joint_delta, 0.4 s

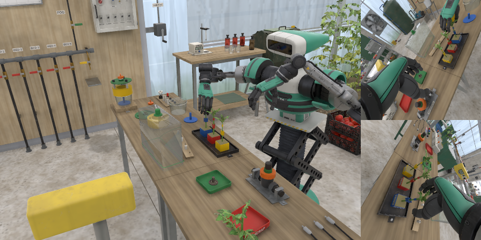R joints 70 72 -40 121 91 -74 -18, 477 -222 151, 18 -11 -98, 51 86 0, 57, tips 15 11 124, 21 82 126, 4 83 125, -12 84 122, -27 85 109. L joints 99 52 -52 106 94 -87 4, 496 141 279, 7 -1 -100, -64 76 -5, 58, tips 15 -10 124, 21 -83 126, 4 -83 126, -12 -84 122, -28 -85 109. Torso joints 200. Base. Camera 1436 803 743, -56 -72 -42, -78 63 -5

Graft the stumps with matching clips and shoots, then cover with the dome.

R576464512490498417629499t501500500i500500500m500500500r500500500l500501500 L499500500500500500500499t500500500i500500500m500500500r500500500l500499500 B500500500
